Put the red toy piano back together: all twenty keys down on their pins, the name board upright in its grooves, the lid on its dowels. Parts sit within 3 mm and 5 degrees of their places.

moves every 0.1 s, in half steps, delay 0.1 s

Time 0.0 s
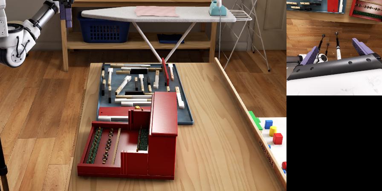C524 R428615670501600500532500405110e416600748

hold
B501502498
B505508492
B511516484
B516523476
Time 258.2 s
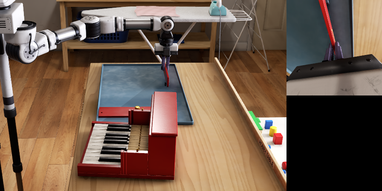C524 R530700780500600500600500504007e440643768

R489436451
R483442424
R479452402
R476462397
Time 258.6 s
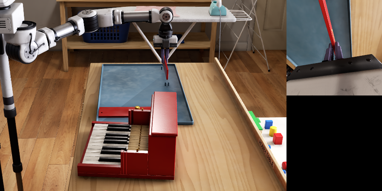C524 R528688771501600500600499504007e438636770

R477470393499502502500
R477474393
R478478391500504500500
R478478391
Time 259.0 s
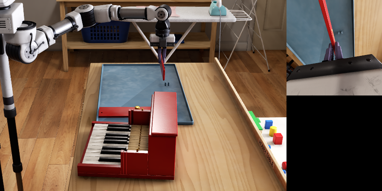C524 R523681749500600500600500503007e435631770

R476476391
R476478391498504499500
R478480391
R478482391500504500500
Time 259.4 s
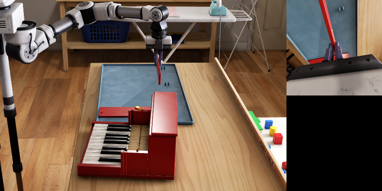C524 R518676726501600500600499501007e437627767

R476486391
R476486391500504500500
R476488391
R476490391500504500500
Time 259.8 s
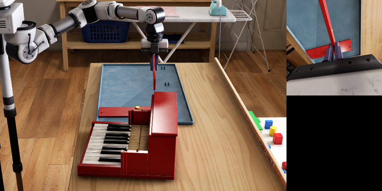C524 R513673703501600501600499498007e442623760

R476492391
R476492391498504499500
R476494391
R476496391500502500500
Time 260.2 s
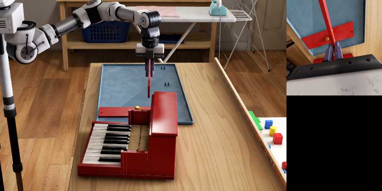C524 R508671680501600500600499496007e449621749

R476500391500502500500
R477502389500502500500
R476504391
R476504391
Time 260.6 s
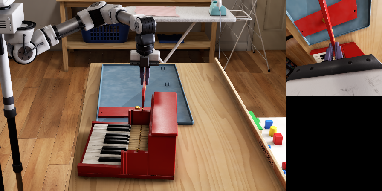C524 R502671657501600500600499494007e455620734

R476506391
R476506391
R476508391
R476508391
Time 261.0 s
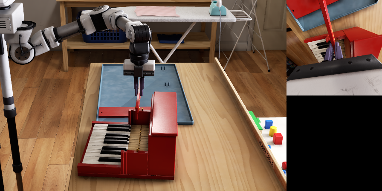C524 R497672634501600500600499494007e460621716

R476510391
R477510393
R480512404
R482512422
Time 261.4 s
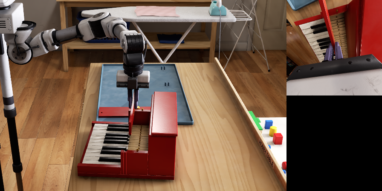C524 R492674611501600500600499494007e460623696

R489512447
R494512471
R497508489
hold
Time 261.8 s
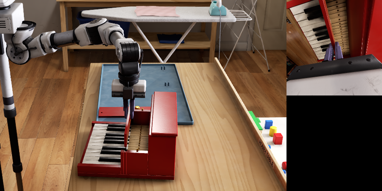C524 R489677598502600500600498494007e459625684

hold
hold
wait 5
R502502501
R502506501
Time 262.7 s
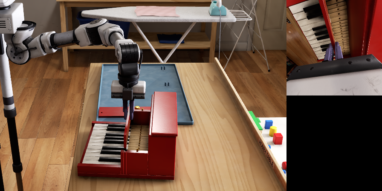C524 R489677598502600500600498494007e459625684

R504510501501500502500
R502512501
R500512500
R500512500
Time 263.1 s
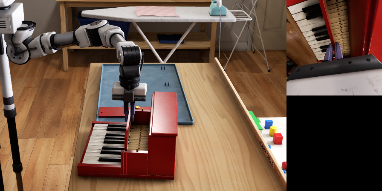C524 R490680598500600501600500494007e459627683

R500512500
R500512500
R500510500
R500510500
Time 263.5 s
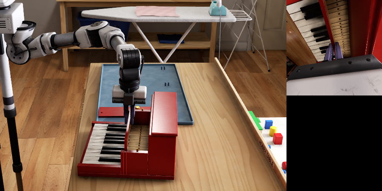C524 R490682598501600500600500494007e460628683

R500512500
R500512500
R500512500
R500510500
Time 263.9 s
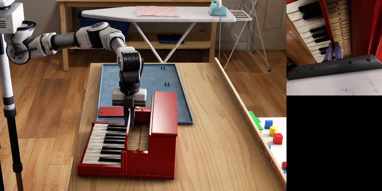C524 R490684598500600500600500494007e460629684

R500512500
R500512500
R500512500
R500510500
